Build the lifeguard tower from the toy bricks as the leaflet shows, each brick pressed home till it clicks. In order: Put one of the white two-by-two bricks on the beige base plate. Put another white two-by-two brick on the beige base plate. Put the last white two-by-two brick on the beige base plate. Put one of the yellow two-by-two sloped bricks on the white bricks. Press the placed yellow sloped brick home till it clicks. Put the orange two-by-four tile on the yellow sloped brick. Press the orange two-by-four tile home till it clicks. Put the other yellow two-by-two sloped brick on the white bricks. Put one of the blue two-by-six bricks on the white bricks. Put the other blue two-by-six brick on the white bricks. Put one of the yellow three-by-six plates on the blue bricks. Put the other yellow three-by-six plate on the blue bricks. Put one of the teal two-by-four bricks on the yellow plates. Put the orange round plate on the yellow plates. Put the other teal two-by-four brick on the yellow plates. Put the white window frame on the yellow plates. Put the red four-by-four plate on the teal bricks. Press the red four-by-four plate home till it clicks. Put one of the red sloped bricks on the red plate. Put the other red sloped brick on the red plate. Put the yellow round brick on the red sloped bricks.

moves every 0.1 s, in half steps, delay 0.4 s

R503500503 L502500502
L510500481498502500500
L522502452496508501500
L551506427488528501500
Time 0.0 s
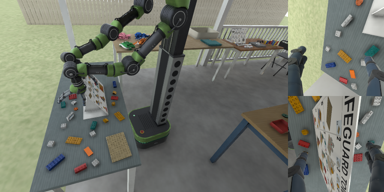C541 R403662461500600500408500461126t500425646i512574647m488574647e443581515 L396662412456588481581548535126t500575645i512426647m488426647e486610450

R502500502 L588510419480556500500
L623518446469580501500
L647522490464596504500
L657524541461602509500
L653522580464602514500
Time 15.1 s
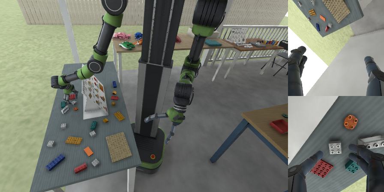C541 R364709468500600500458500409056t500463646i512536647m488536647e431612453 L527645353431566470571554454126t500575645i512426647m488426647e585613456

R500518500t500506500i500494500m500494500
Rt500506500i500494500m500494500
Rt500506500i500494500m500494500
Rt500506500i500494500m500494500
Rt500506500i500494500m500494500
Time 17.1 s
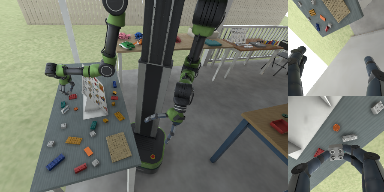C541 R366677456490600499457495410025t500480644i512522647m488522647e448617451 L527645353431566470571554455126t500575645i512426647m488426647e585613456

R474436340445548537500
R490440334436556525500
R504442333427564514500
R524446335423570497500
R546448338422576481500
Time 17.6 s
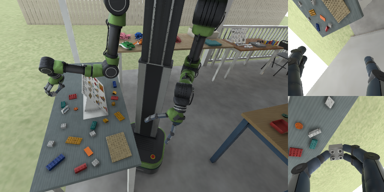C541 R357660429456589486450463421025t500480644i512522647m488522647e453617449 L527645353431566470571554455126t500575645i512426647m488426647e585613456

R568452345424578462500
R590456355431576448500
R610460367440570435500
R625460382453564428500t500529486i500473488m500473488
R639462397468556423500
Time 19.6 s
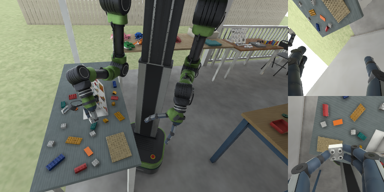C541 R446647368500600501440499580025t500480644i512522646m488522646e467618455 L527645353431566470571554455126t500575645i512426647m488426647e585613456

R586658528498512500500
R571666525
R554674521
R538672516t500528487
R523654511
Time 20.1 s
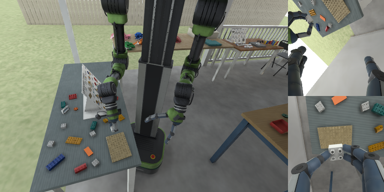C541 R470670372500600501459499591025t500480644i512522646m488522646e468616473 L527645353431566470571554454126t500575645i512426647m488426647e585613456

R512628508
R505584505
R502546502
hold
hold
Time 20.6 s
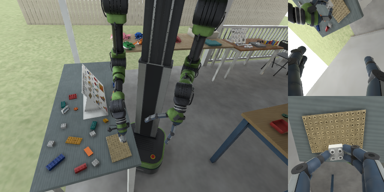C541 R479702375500600501461499592025t500480644i512522646m488522646e464616472 L527645353431566470571554455126t500575645i512426647m488426647e585613456

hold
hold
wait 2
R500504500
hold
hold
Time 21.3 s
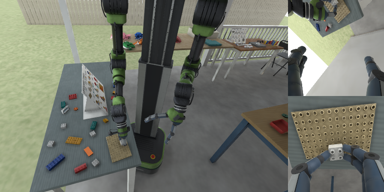C541 R480710376500600500461500592025t500480644i512522646m488522646e464617469 L527645353431566470571554454126t500575645i512426647m488426647e585613456

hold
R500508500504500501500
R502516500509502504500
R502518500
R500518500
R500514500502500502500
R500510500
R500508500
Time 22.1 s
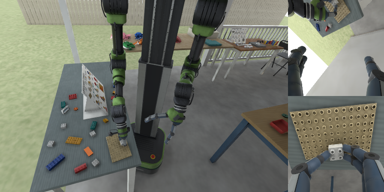C541 R480711376499600502461498592025t500480644i512522646m488522646e464617468 L527645353431566470571554454126t500575645i512426647m488426647e585613456

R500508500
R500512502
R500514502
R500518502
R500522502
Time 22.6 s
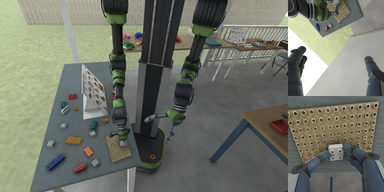C541 R480713376498600504461495592025t500480644i512522646m488522646e464618465 L527645353431566470571554454126t500575645i512426647m488426647e585613456

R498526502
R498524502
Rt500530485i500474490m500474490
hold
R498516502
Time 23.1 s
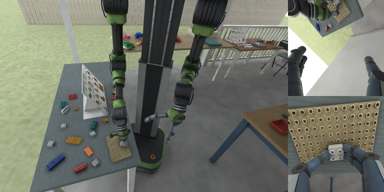C541 R480715375498600504461495592025t500480644i512521646m488522646e465618464 L527645353431566470571554454126t500575645i512426647m488426647e585613456

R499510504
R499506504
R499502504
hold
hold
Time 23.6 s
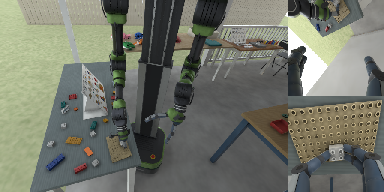C541 R480715375498600504461495592025t500481643i512522646m488522646e465618464 L527645353431566470571554454126t500575645i512426647m488426647e585613456

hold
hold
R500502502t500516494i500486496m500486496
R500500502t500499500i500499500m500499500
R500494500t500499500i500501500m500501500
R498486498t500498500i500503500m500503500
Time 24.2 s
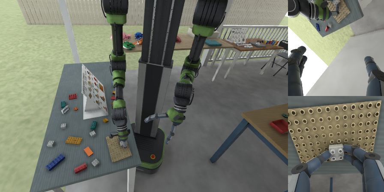C541 R480715375498600505461495592025t500480644i512522646m488522646e465618464 L527645353431566470571554454126t500575645i512426647m488426647e585613456

R487464487500498500500t500498500i500504500m500504500
R469444472500494500500t500492500i500508500m500508500
R438446444498482498500t500487501i500510500m500510500
R408462420498468498500
R386480401495452497500t500493501
R375490389495442497500
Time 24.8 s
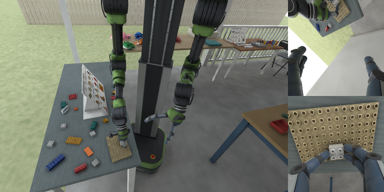C541 R480712375498600505461495592032t500477644i512526647m488526647e465618465 L527645353431566471571554454126t500575645i512426647m488426647e585613456

R369496384493438497500
R372502385493442497500t500499500i500501500
R393516405495456497500
R421530430498470498500
R454528461
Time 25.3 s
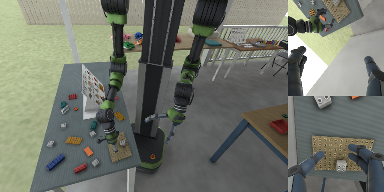C541 R463705361499600503442497582054t500464645i512535647m488535647e466618453 L527645353431566470571554455126t500575645i512426647m488426647e585613456

R478518482
hold
R498504500
hold
R500502500
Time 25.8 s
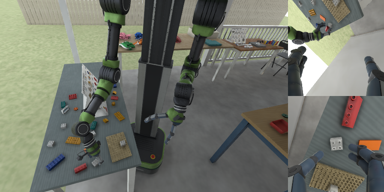C541 R444708343500600500422500562055t500463645i512536647m488535647e456614427 L527645353431566471571554455126t500575645i512426647m488426647e585613456

R500504500t500504500i500496500m500496500
R500514500t500505500i500495500m500495500
R500528502t500505500i500495500m500495500
R500534502t500505500i500495500m500495500
R500534502t500505500i500495500m500495500
R500526502t500505500i500495500m500495500
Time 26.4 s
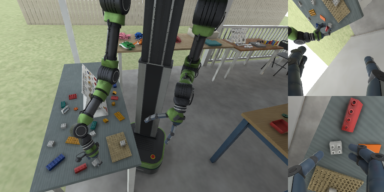C541 R443709343500600500421500561054t500464645i512535647m488535647e455613425 L527645353431566471571554455126t500575645i512426647m488426647e585613456

R500518502t500505500i500495500m500495500
R500510500t500505500i500495500m500495500
Rt500505500i500495500m500495500
Rt500505500i500495500m500495500
Rt500499500i500498500m500499500
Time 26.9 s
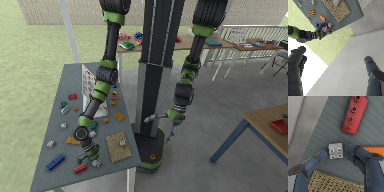C541 R443715343500600500421500561039t500472645i512527647m488527647e454612421 L527645353431566471571554455126t500575645i512426647m488426647e585613456

Rt500512496i500491497m500491497
R503498503t500524489i500482493m500481493
R506478509500502500500t500533483i500475489m500475489
R517454521500506500500t500531484m500475489
R545448554500526500500i500474489m500474489
R573454590500548500500
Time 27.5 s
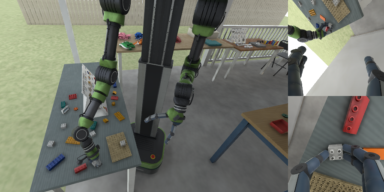C541 R443716343500600500421500561028t500477645i512522647m488522647e454612420 L527645353431566471571554455126t500575645i512426647m488426647e585613456

R599468621500568500500t500529486
R607478630498578498500
R593502612498566498500
R570522585498546498500
R542528550
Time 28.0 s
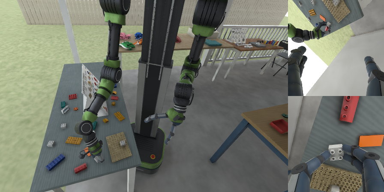C541 R448709349500600500428499569025t500480644i512522646m488522646e460616435 L527645353431566471571554455126t500575645i512426647m488426647e585613456

hold
hold
hold
hold
hold
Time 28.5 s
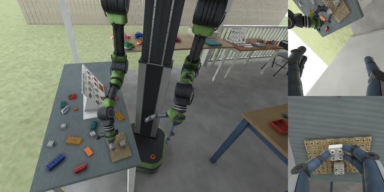C541 R464709368500600500459500591025t500480644i512522646m488522646e467618462 L527645353431566470571554454126t500575645i512426647m488426647e585613456

R500510500505500503500
R500516498509500504500
R502518498509500504500
R502516500
R500514502
R500510500
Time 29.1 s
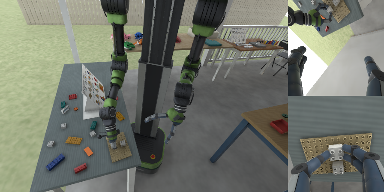C541 R465710370500600500461500592025t500480644i512522646m488522646e467618463 L527645353431566470571554454126t500575645i512426647m488426647e585613456

R500510500
R500508500
R500510500
R500514502
R500518502
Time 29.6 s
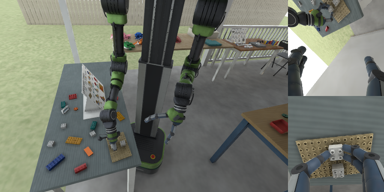C541 R465713369498600504461495592025t500480644i512522646m488522646e467618460 L527645353431566470571554454126t500575645i512426647m488426647e585613456

R500524502
R500526502
R498524502
R498524502
R498522502
